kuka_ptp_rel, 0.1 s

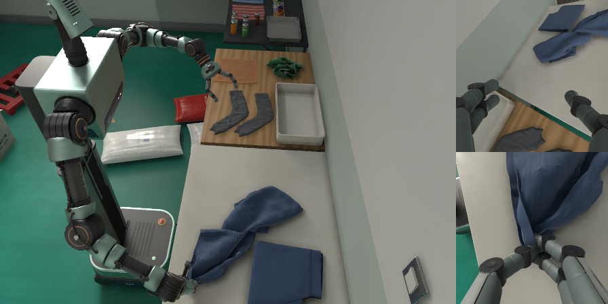R joints 7 39 60 66 -76 -12, 436 -462 37, 12 40 -91, 97 -25 2, 0, tips 0 3 142, 12 3 147, -12 -3 144. L joints -5 67 122 79 -46 43, 519 280 361, 61 -51 -61, -80 -42 -43, 89, tips 0 54 145, 12 -52 147, -12 -53 147. Torso joints 832. Base. Camera 602 -953 1336, -4 67 -74, 100 7 1

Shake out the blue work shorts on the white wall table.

R: SET_thumb({thumb_x 0.0, thumb_y -26.0, thumb_z 9.0})
R: SET_index({index_x 0.0, index_y 23.0, index_z 7.0})
R: SET_middle({middle_x 0.0, middle_y 23.0, middle_z 6.0})
